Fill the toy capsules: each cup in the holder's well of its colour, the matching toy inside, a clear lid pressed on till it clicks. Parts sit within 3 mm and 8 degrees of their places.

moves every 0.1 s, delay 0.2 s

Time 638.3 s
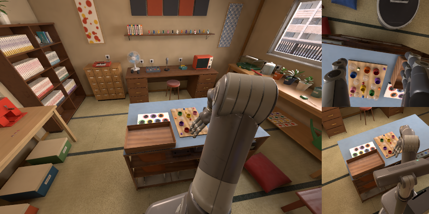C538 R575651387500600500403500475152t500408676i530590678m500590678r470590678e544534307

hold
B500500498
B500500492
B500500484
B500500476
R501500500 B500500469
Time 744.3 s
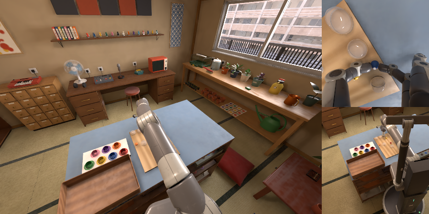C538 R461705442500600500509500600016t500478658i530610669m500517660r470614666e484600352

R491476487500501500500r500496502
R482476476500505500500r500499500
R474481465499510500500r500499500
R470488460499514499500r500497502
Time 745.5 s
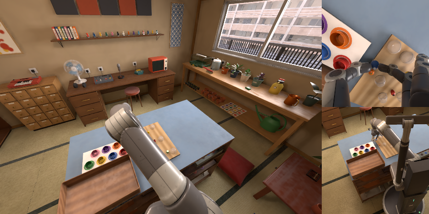C538 R434692404500600500556500583016t500478658i530614666m500517660r470606671e464575323

R470500459500518500500
R470500459499517500500
R471500460499517500500
R475501466500515500500
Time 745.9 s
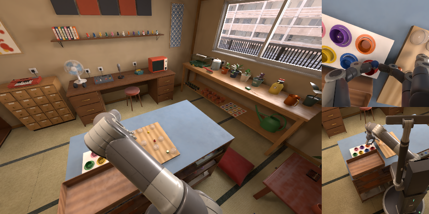C538 R420692386500600501577500564016t500478658i530614666m500517660r470606671e456572308

R480502473500511500500
R488503483499507500500
R494504492499504500500
R497504497
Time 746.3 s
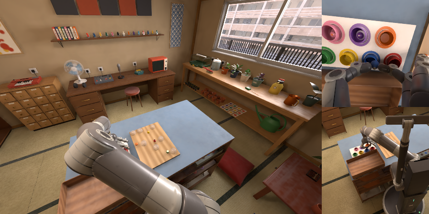C538 R409693371500600500589500545016t500478658i530614666m500517660r470606671e451572297

R499503498500500500500
hold
hold
hold
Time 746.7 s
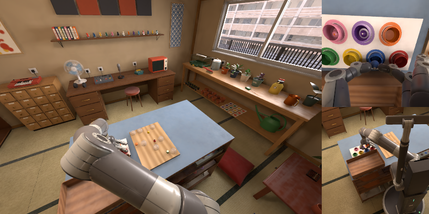C538 R407694368500600500591500542016t500478658i530614666m500517660r470606671e450573295

hold
R501502500
R501505501
R501509501
R501510501
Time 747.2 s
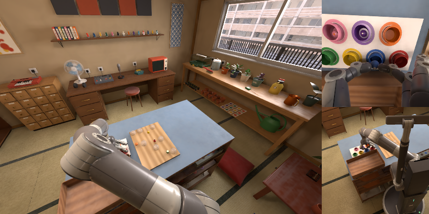C538 R408694368500600500591500542016t500478658i530614666m500517660r470606671e450573296

R501508501
R500505500
R500503500
Rm500497499
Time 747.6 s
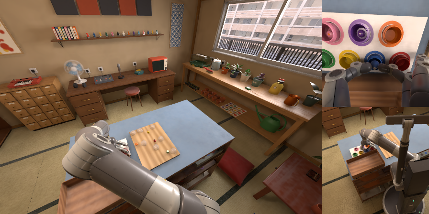C538 R408698368500600500591500542016t500478658i530614666m500517660r470606671e449575297

Rt500501500m500499500
Rt500499500m500501500
Rt500497500m500502500
Rt500496500m500504500
